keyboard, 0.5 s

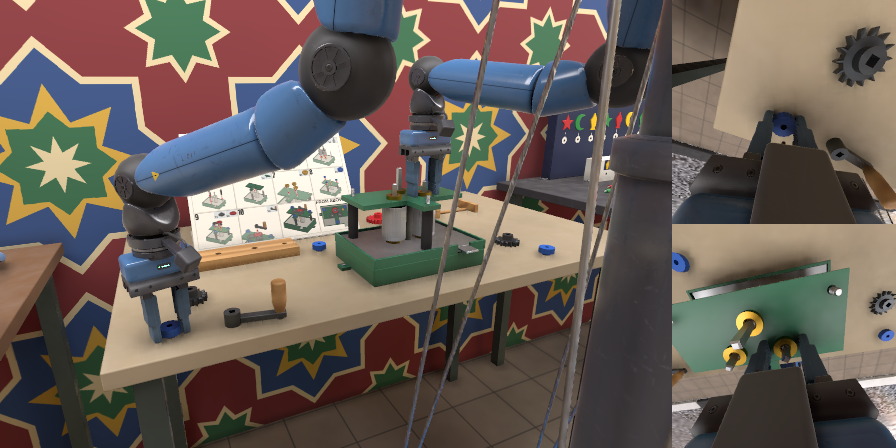R 179 183 848, 0 100 0, 92 0 40, 42. L -258 323 550, 1 100 0, 79 -1 61, 31. Base. Camera 337, -1 29 96, 100 2 0

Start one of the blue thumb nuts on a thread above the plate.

R> d2 r19 w1 q1 L> d5 r18 w3 x9
